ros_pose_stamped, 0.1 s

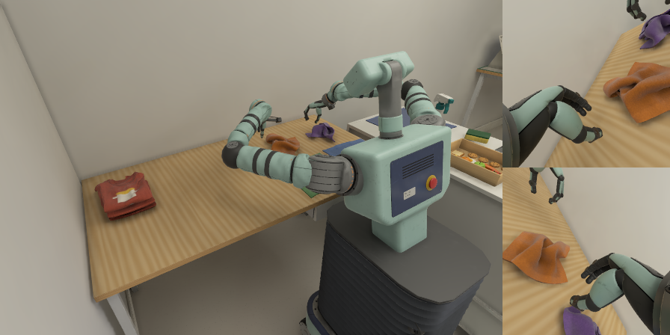R 650 -158 913, 12 6 -99, 87 47 14, 34, tips 13 16 104, 18 63 105, 3 62 106. L 675 117 907, 13 -6 -99, -90 42 -14, 34, tips 13 -16 105, 18 -63 105, 3 -63 105. Base. Camera -394 737 1523, 74 -39 -55, -48 -87 -4
right_pose: {position: {x: 0.6504, y: -0.1578, z: 0.9126}, orientation: {x: 0.513, y: 0.856, z: 0.060, w: 0.036}}
right_gripper: {position: 0.0344}
right_thumb: {thumb_x: 0.0125, thumb_y: 0.0156, thumb_z: 0.1044}
right_index: {index_x: 0.0177, index_y: 0.0627, index_z: 0.1054}
right_middle: {middle_x: 0.0031, middle_y: 0.0625, middle_z: 0.1055}
left_pose: {position: {x: 0.6749, y: 0.1172, z: 0.9069}, orientation: {x: -0.537, y: 0.841, z: -0.059, w: 0.038}}
left_gripper: {position: 0.0340}
left_thumb: {thumb_x: 0.0126, thumb_y: -0.0161, thumb_z: 0.1048}
left_index: {index_x: 0.0179, index_y: -0.0626, index_z: 0.1054}
left_middle: {middle_x: 0.0031, middle_y: -0.0629, middle_z: 0.1052}
base: {forward: 0.0000, left: 0.0000, turn_left: 0.000}

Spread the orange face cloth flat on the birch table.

right_pose: {position: {x: 0.6555, y: -0.1548, z: 0.9120}, orientation: {x: 0.495, y: 0.866, z: 0.057, w: 0.043}}
right_gripper: {position: 0.0361}
right_thumb: {thumb_x: 0.0129, thumb_y: 0.0155, thumb_z: 0.1044}
right_index: {index_x: 0.0177, index_y: 0.0634, index_z: 0.1054}
right_middle: {middle_x: 0.0031, middle_y: 0.0635, middle_z: 0.1055}
left_pose: {position: {x: 0.6699, y: 0.1087, z: 0.9068}, orientation: {x: -0.553, y: 0.830, z: -0.058, w: 0.039}}
left_gripper: {position: 0.0358}
left_thumb: {thumb_x: 0.0127, thumb_y: -0.0159, thumb_z: 0.1049}
left_index: {index_x: 0.0179, index_y: -0.0636, index_z: 0.1054}
left_middle: {middle_x: 0.0031, middle_y: -0.0639, middle_z: 0.1052}
